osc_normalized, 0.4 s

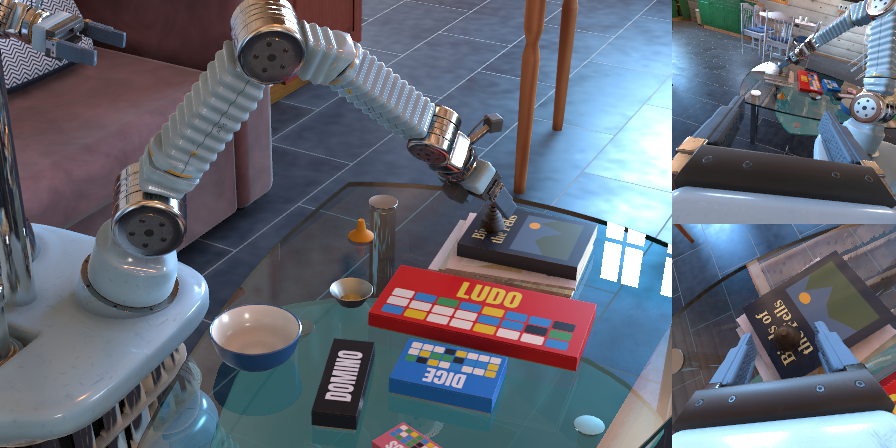R 440 -624 107, 62 -23 -75, -34 -94 0, 74. L 368 95 288, 11 -98 -16, -99 -11 1, 94. Camera -1182 -1133 984, 79 39 -48, 44 -90 0

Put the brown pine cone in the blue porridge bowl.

[0.078, -0.029, -0.201, -0.001, 0.002, -0.016, -0.23, 0.000, 0.000, 0.000, 0.000, 0.000, 0.000, -1.00]
